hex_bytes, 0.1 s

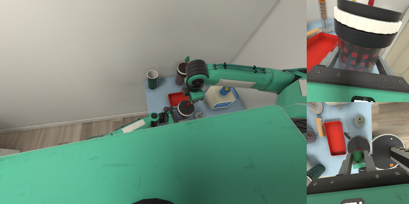R 197 525 293, 21 98 4, 23 -1 -97, 30. L 197 728 293, 95 18 27, 28 0 -96, 89. Base. Camera 800, 0 89 46, 100 0 0

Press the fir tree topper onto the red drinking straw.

7EB80482B800800800CFA80080080080080080047B800800800
